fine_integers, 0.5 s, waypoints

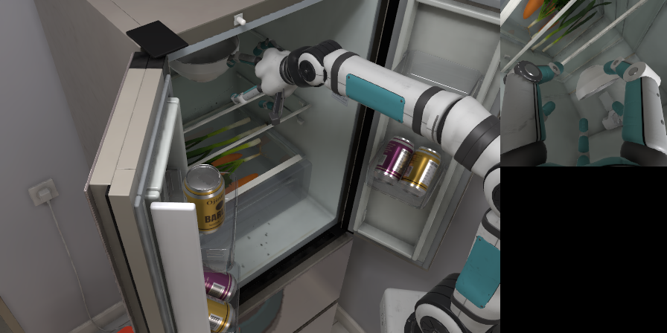R 493 -426 1550, 57 -57 -59, 42 -41 81, 106, tips 0 -61 147, 58 -19 147, 36 49 147, -36 49 147, -58 -19 147. Camera 379 503 2224, 9 -69 -72, -99 -13 0
49337,-42618,154980,20633,8663,4327,10627,0,-6109,14653,5827,-1913,14655,3610,4943,14665,-3595,4941,14652,-5783,-1903,14658

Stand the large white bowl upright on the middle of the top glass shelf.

done
